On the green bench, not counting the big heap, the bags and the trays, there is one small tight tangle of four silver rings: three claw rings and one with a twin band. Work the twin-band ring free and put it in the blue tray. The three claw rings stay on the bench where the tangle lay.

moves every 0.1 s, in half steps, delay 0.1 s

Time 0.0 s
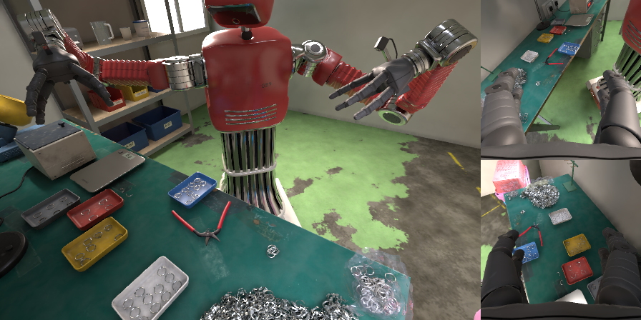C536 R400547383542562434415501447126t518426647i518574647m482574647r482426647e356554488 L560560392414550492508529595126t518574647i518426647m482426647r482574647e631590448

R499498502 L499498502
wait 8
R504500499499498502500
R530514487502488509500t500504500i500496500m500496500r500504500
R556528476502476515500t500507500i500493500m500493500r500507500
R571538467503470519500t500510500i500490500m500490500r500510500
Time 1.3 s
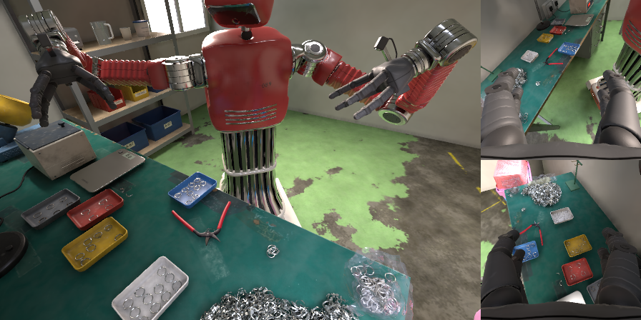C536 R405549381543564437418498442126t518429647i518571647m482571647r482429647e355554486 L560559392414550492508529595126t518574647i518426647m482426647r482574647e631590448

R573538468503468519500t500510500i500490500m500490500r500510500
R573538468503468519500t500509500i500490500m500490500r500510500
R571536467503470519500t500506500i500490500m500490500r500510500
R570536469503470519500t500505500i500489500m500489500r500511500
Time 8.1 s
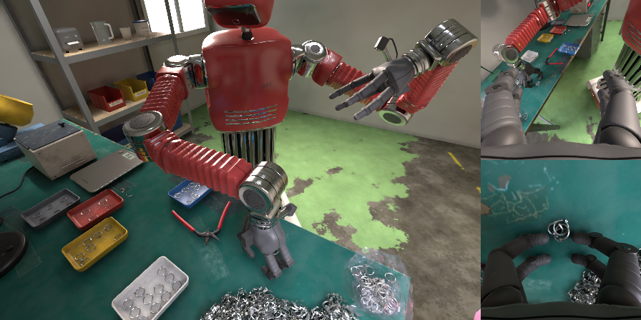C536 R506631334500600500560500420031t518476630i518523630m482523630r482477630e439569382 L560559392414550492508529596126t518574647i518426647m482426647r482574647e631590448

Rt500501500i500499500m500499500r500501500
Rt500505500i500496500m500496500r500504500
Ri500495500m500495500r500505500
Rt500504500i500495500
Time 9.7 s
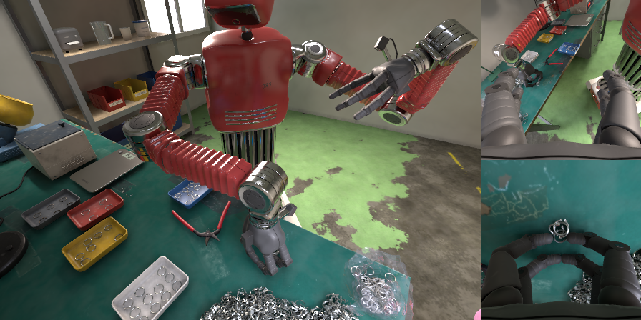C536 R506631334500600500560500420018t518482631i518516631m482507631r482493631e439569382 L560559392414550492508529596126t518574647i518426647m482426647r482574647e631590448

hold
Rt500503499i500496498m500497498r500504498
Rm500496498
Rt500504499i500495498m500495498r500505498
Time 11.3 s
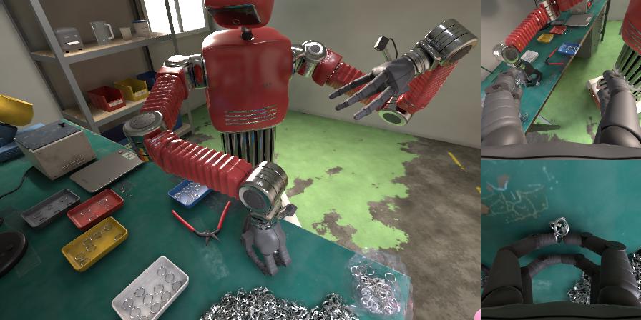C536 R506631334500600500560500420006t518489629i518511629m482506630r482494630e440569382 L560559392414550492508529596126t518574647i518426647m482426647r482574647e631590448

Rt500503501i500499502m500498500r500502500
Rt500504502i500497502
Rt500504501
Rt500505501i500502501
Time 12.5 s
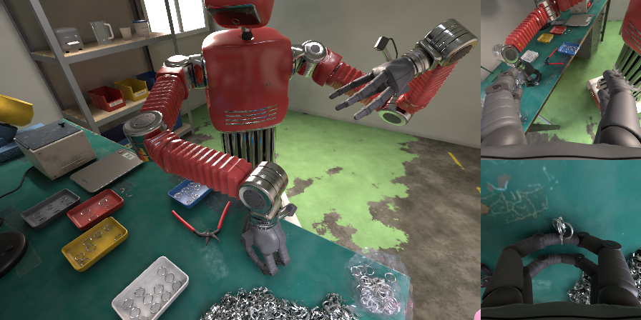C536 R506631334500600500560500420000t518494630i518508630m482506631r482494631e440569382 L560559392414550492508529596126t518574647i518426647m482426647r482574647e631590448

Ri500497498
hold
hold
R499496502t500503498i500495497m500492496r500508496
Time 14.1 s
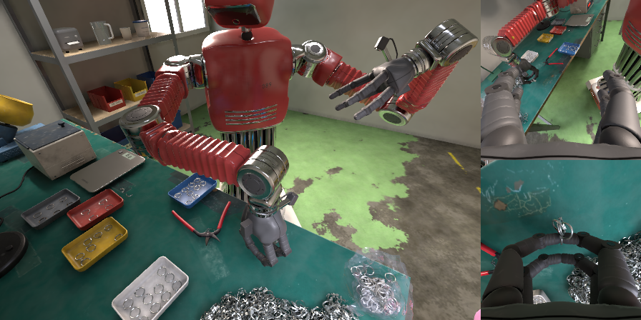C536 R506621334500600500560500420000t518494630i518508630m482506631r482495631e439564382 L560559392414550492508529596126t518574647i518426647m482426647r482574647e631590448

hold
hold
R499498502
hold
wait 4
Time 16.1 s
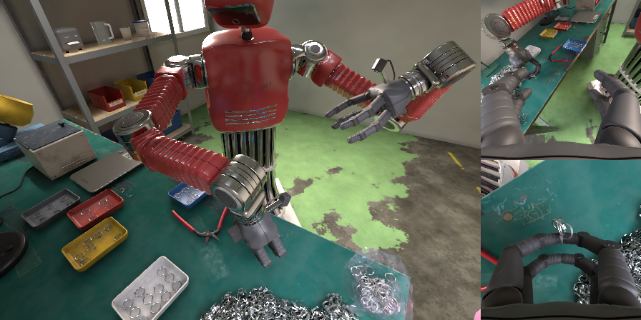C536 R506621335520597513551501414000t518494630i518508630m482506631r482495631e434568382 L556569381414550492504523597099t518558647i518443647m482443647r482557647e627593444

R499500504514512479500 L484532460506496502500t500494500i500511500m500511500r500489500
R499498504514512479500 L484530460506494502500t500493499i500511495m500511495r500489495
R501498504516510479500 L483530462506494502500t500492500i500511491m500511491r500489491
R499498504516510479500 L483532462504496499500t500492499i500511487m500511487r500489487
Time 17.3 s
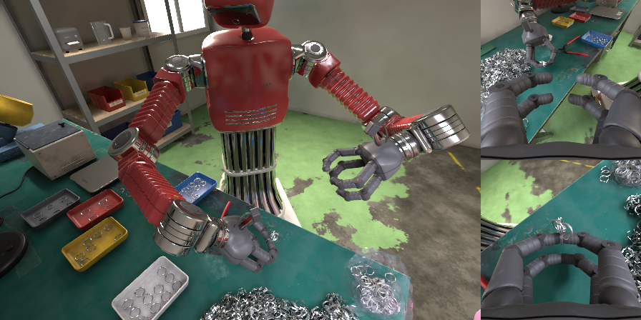C536 R508621337565569530530513405000t518494630i518508630m482506631r482495631e424582387 L544591354413549492495509599031t518528631i518481631m482481631r482519631e612598432

R501496504513510481500 L479534463506494502500t500494500i500503500m500503500r500497500
R499498504507508487500 L478532465506494502500t500494500
R501498502503504495500 L476532467506496500500t500494500
L473532468506496500500t500495500
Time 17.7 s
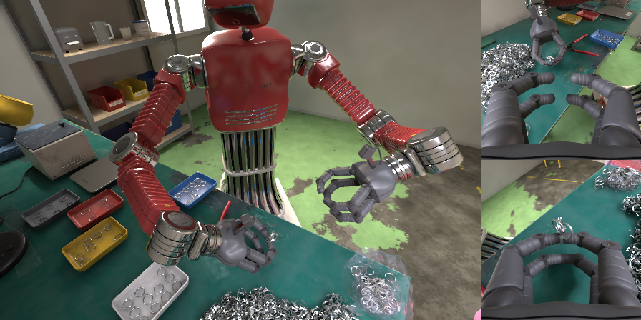C536 R508621338574559531526517405000t518494630i518508630m482506631r482495631e421587389 L540599347413549491492505600021t518520631i518484631m482484631r482516631e606599428

R499496502 L470532471506496502500t500497498i500505498m500505498r500495498
L469532475504494501500t500499500i500501500m500501500r500499500
L464534478504494501500t500499500i500499500m500499500r500501500
L460532487504496501500i500498501m500498501r500502501
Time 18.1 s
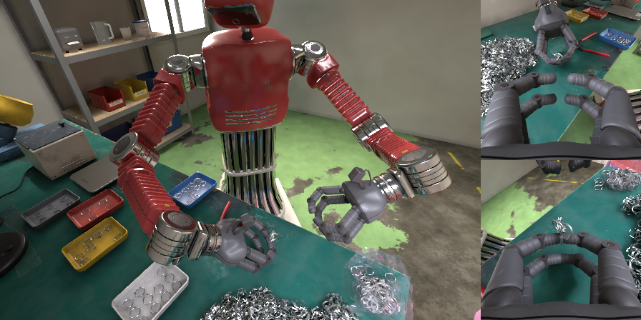C536 R508621338574559531526517405000t518494630i518508630m482506631r482495631e421587389 L533607340413548490489500599015t518516630i518486630m482486630r482514630e600599424

L456530495
L453528498502498499500
L455526496
L473514499500500500500
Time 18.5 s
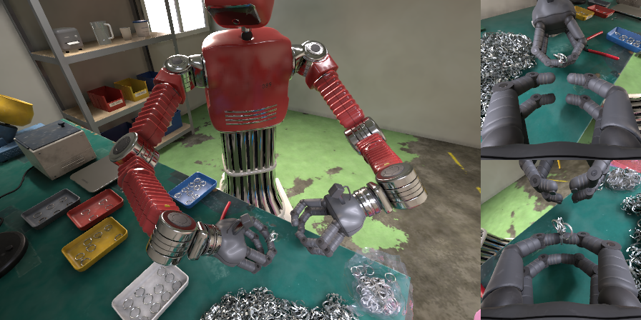C536 R508621338574559531526517405000t518494630i518508630m482506631r482495631e421587389 L524614338413549490487498599016t518516631i518484631m482484631r482516631e594602423

L492504500
hold
hold
L499496502
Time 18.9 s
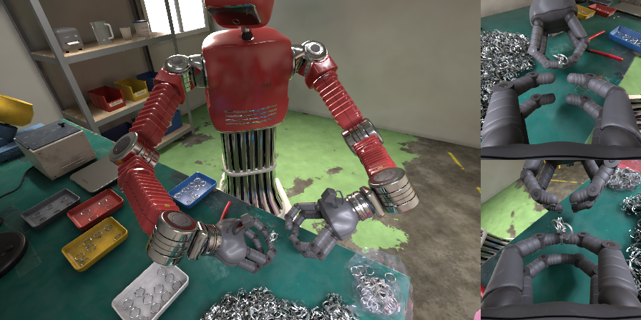C536 R508621338574559531526517405000t518494630i518508630m482506631r482495631e421587389 L521615338413548490488498599016t518516631i518484631m482484631r482516631e592602422

hold
L499496502
L499494504
hold
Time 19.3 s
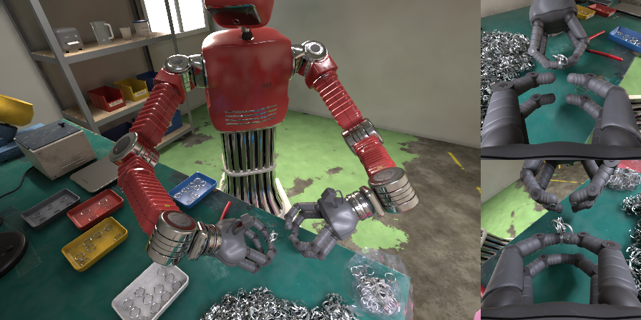C536 R508621338574559531526517405000t518494630i518508630m482506631r482495631e421587389 L521615338413548490487498599016t518516631i518484631m482484631r482516631e592602422

hold
hold
R497496510505502497500 L495496505501498504500
R495496517512506493500 L489496511500494508500
R493496519515508491500 L486498515501492511500
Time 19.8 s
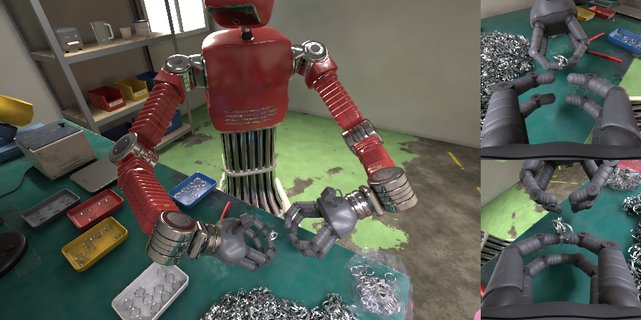C536 R508621339576557532525519405000t518494630i518508630m482506631r482495631e421587390 L521615339412547489486497599016t518516631i518484631m482484631r482516631e592603423

R495494519515508491500 L486498513501492511500
R495492519515508490500 L486498513501492511500
R493494519515508490500 L486498515501492511500
R493496519517506492500 L486498515501492511500
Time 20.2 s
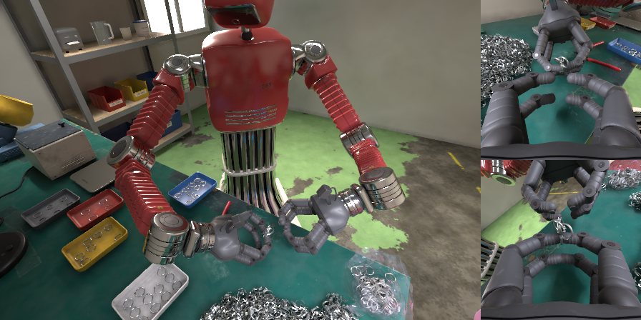C536 R507620343581548533521529406000t518494630i518508630m482506631r482495631e416591393 L517615341410540484481495598016t518516631i518484631m482484631r482516631e593608427

R495494519517506492500 L486498515502492509500
R494496521515508491500 L486498515502492509500
R494494521515508491500 L487498517502492509500
R493494519515508491500 L487500517502490509500
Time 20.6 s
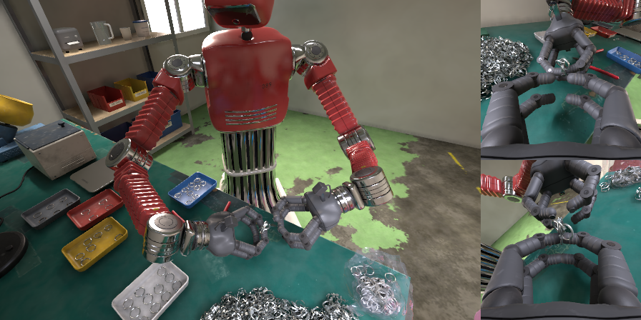C536 R506619347586539533518538409000t518494630i518508630m482506631r482495631e412595396 L514615344408534479475492597016t518516631i518484631m482484631r482516631e593613432

R493494517513508491500 L488498515500492508500
R497496512508504494500 L485496510
L485496502499498502500
L486496498
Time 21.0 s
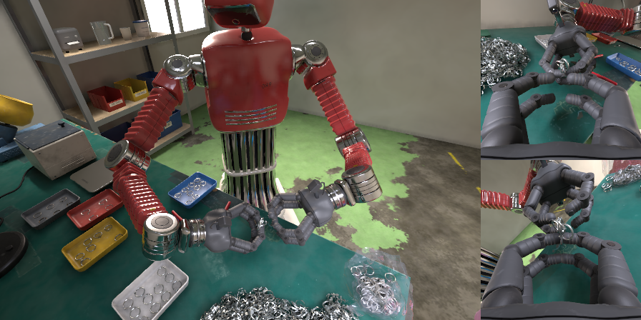C536 R505619349589533532516544412000t518494630i518508630m482506631r482495631e409598399 L512615347408530475471491595016t518516631i518484631m482484631r482516631e593618436

R499496502500500500500 L488496499
L492494500
L494496500
hold
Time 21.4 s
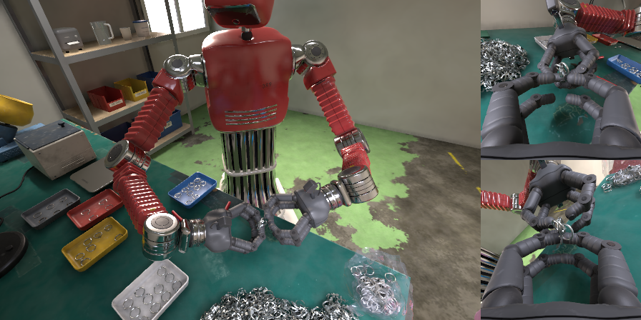C536 R505618349589533533516544412000t518494630i518508630m482506631r482495631e409598399 L509615346408530475471490595016t518516631i518484631m482484631r482516631e592618435

hold
hold
L500500500
L499502498
hold
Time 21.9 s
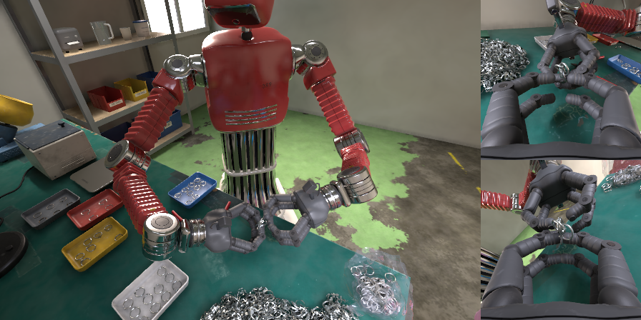C536 R505619349589533533516544412000t518494630i518508630m482506631r482495631e409598399 L509615346408530475471491595016t518516631i518484631m482484631r482516631e591618435

hold
L499498502
hold
hold
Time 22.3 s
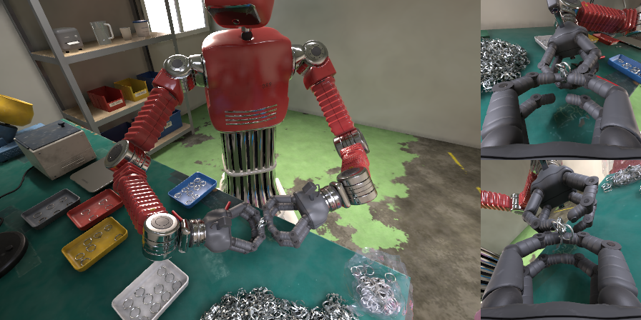C536 R505618349589533533516544412000t518494630i518508630m482506631r482495631e409598399 L509616345408530475471491595016t518516631i518484631m482484631r482516631e591618435

L499496502
Lt500496500i500504500m500504500r500496500
Lt500494500i500505500m500505500r500495500
Li500505500m500505500r500495500
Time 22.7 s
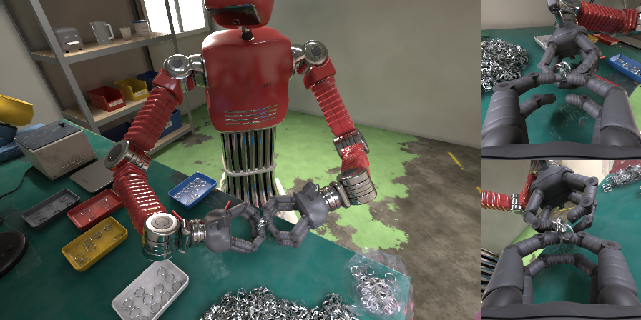C536 R505618349589533533516544412000t518494630i518508630m482506631r482495631e409598399 L509616346408530475471490595012t518514631i518486631m482486631r482514631e591618435

Lt500496500i500505500m500505500r500495500
Lt500497500i500505500m500505500r500495500
Lt500497500i500505500m500505500r500495500
Lt500496500i500505500m500505500r500495500
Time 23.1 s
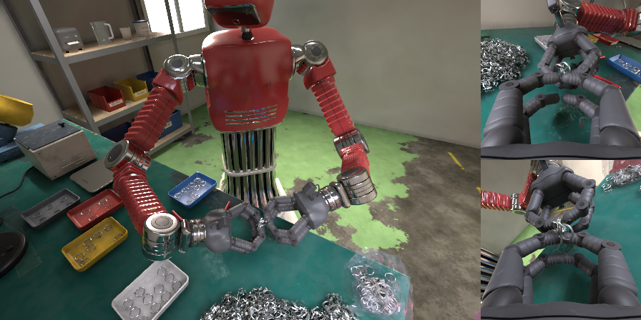C536 R505619349589533533516544412000t518494630i518508630m482506631r482495631e409598399 L509616346408530475471490595001t518508631i518492631m482492631r482508631e591618435

Lt500500499i500501499m500501499r500499499
Lt500495496i500509494m500508494r500492494
Lt500490492i500516487m500516488r500484488
Lt500486490i500521484m500520485r500480485
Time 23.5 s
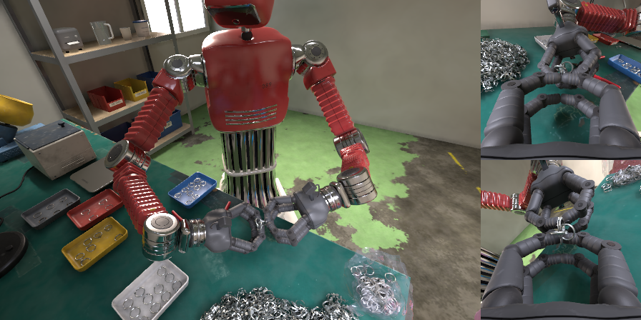C536 R505618349589533533516544412000t518494630i518508630m482506631r482495631e409598399 L509616346408530475471490595000t518508631i518493631m482494630r482506630e591618435

hold
Li500522483m500520485r500480485
R499496502500498500500t500515488i500475478m500473477r500527477 L500496500500504500500t500482486i500527478m500525480r500475480
R499496502500494500500t500516487i500473476m500472475r500528475 L501496498502512499500t500482485i500527476m500526479r500474479
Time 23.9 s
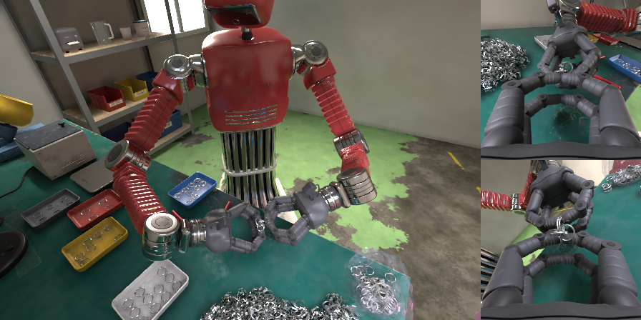C536 R505619349589533533516544412000t518494630i518508631m482506631r482495631e409598399 L509616346408530475471490595000t518508631i518493631m482494629r482506629e591618435

R499496502498490501500t500517487m500471475r500529475 L501496496502518499500t500481485i500528476
R498498501498490501500 L501498496502520499500
R499498502498490499500 L501498496502520499500
R499496502500488500500 L499496496502518499500
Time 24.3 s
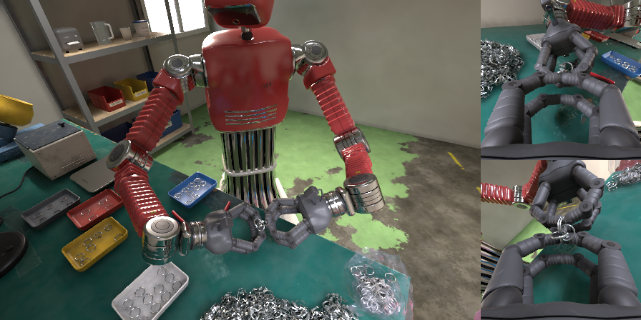C536 R505619349586533538521544413000t518495630i518508631m482505630r482495630e411597398 L509616345406531488483489598000t518507631i518493631m482495629r482505629e589614430

R498496499499488502500 L499496496502518499500
R498496501498490501500 L499496496502520499500
R499498502498490501500 L499498496501520498500
R499498502498490499500 L499498496501518498500
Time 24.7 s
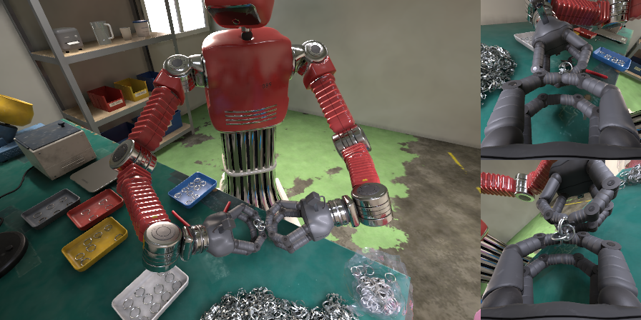C536 R504619349583534544528543414000t518495630i518508631m482505630r482495630e415596395 L509616344405532502498487599000t518507631i518493631m482495629r482505629e585608423

R500496500498492499500 L501496496502514499500
hold
hold
hold
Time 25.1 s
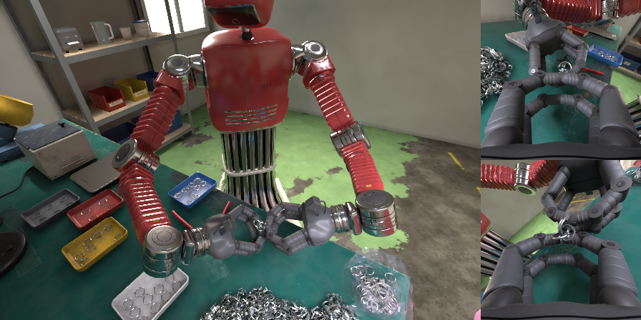C536 R504619349581534548532543415000t518495630i518508631m482505630r482495630e418595394 L509616344406532510506486599000t518508631i518493631m482495629r482505629e581602418

hold
hold
hold
R499496504498492501500 L500498500501506498500
R497496503497486505500 L498496499502510499500
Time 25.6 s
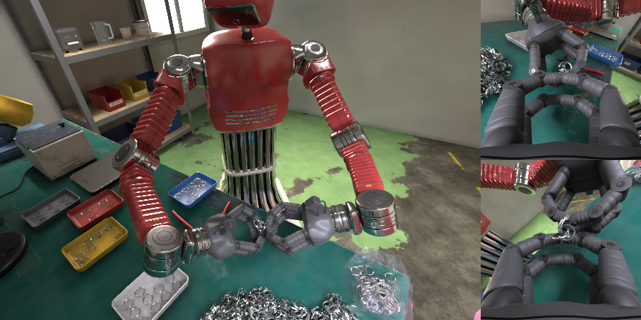C536 R504619349581535548532543415000t518495630i518508631m482505630r482495630e418595394 L509616344406533510506486599000t518508631i518493631m482495629r482505629e581602418

R498496501497482505500 L498496499503510497500
R497498503495482505500 L500496500503510497500
R497496503495482505500 L500496500503512497500
R498496501495484505500 L498494499503512497500
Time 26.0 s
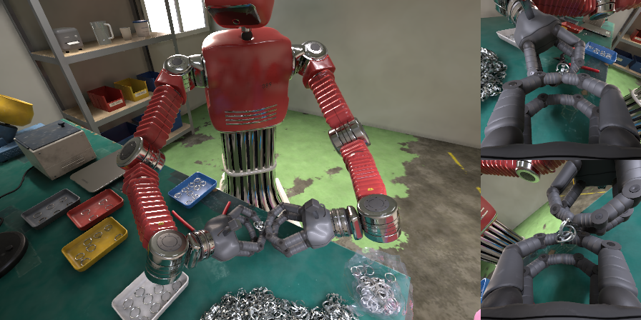C536 R503619350573539557541542419000t518495630i518508631m482505630r482495630e424591390 L509616344408534518513484598000t518508631i518494631m482495629r482505629e578597415

R498496501495482505500 L498494499501512496500
R498496501495484505500 L500496500501510496500
R499496504497490503500 L499496502
L499496502501502498500
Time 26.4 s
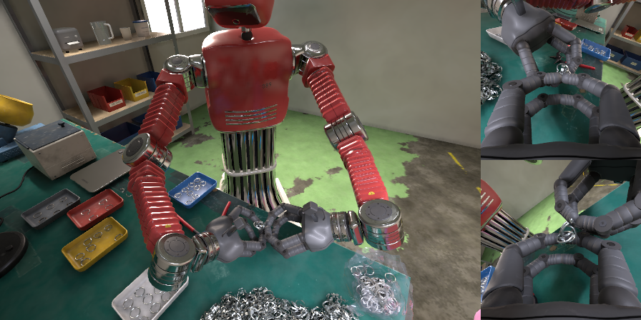C536 R503619350564543563549541423000t518495630i518508631m482505630r482495630e431587388 L509615344410536526521482596000t518508631i518493631m482495629r482505629e572590410

hold
Ri500472475m500472476
hold
hold
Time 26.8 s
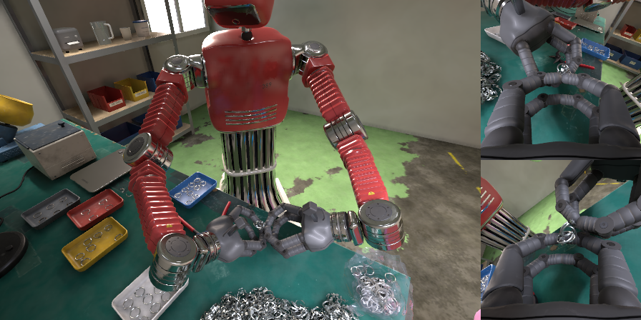C536 R503619350564543564549541423000t518495630i518508631m482505630r482495630e432587387 L509615344411536526521482596000t518508631i518493632m482495629r482505629e572589410

hold
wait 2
R497498503
R497498505 Li500528474m500526479
R497498505
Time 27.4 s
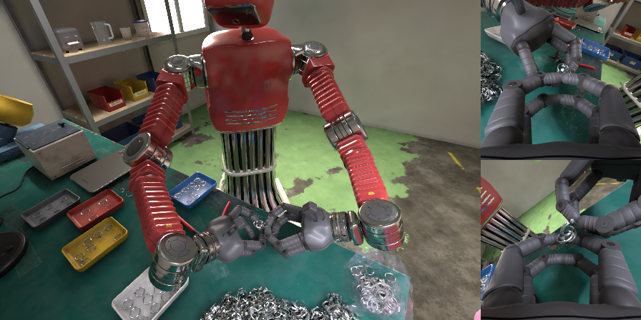C536 R502619350564543564549541423000t518495630i518508631m482505630r482495630e432587387 L509615344411536526521482596000t518507631i518493632m482495629r482505629e572589410

R498496506
R499496504
hold
R498498501
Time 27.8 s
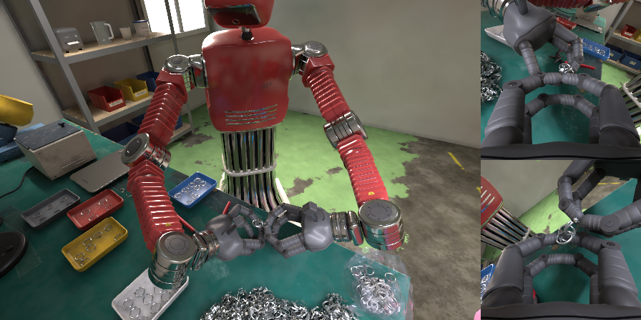C536 R502619351564543564549541423000t518495631i518508631m482505630r482495630e430587388 L509615344411536526521482596000t518507631i518493632m482495629r482505629e572589410

hold
hold
R501496502502502501500 L501496502492492500500
R501496502504504499500 L503494503484484500500
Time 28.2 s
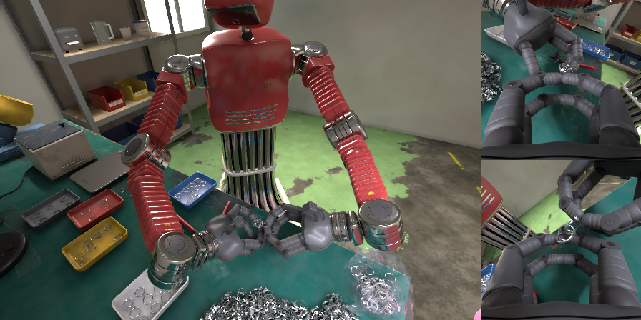C536 R502619351564543564549541423000t518495631i518508631m482505630r482495630e430587388 L509615344411537525520483596000t518507631i518493632m482495629r482505629e572589410

R502496501506504500500 L507494504480482499500
R502496501506504500500 L503492503478480498500
R504496501504504501500 L503494503477480500500
R501496502504504501500 L505496503477480500500
